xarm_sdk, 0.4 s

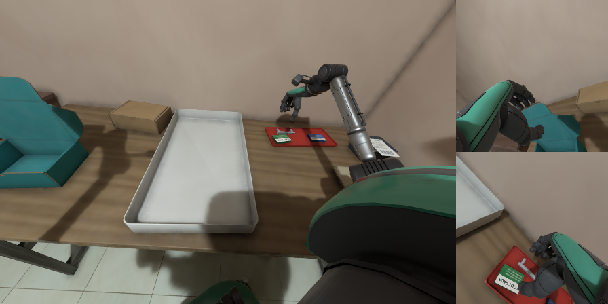R 508 -604 971, 1 0 -100, 96 -29 1, 61, tips 15 9 125, 21 85 126, 4 85 125, -12 86 122, -27 88 109. L 630 182 1168, 58 -5 -81, -81 9 -58, 45, tips 15 -17 124, 21 -77 125, 4 -77 125, -13 -78 121, -28 -79 109. Base. Head -31 35. Camera 140 -46 1279, 60 -42 -68, -52 -85 8
right.set_servo_cartesian([507.5, -603.6, 970.7, 179.6, -0.2, 73.3])
right.set_gripper_position(540)
right.move_thumb(15.0, 9.1, 124.6)
right.move_index(20.9, 85.3, 125.5)
right.move_middle(4.0, 85.1, 125.1)
right.move_ring(-12.4, 85.5, 121.8)
right.move_little(-27.4, 87.6, 109.0)
left.set_servo_cartesian([630.0, 181.9, 1167.6, -144.3, 0.7, -96.1])
left.set_gripper_position(400)
left.move_thumb(15.0, -16.8, 123.9)
left.move_index(21.0, -76.9, 125.0)
left.move_middle(3.7, -77.2, 125.2)
left.move_ring(-12.9, -77.5, 121.2)
left.move_little(-27.7, -79.0, 109.1)
base.move(0.0, 0.0, 0.0)
head.move(-31.4, 35.5)

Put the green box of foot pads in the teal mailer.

right.set_servo_cartesian([504.3, -607.7, 902.9, 179.6, -0.2, 74.2])
right.set_gripper_position(546)
right.move_thumb(15.1, 8.8, 124.6)
right.move_index(20.9, 85.5, 125.5)
right.move_middle(3.7, 85.3, 125.2)
right.move_ring(-12.5, 85.9, 121.8)
right.move_little(-27.5, 87.6, 109.0)
left.set_servo_cartesian([630.1, 181.7, 1167.5, -144.3, 0.7, -96.1])
left.move_ring(-12.9, -76.8, 121.2)
left.move_little(-28.0, -78.4, 109.5)
base.move(0.0, 0.1, 0.0)
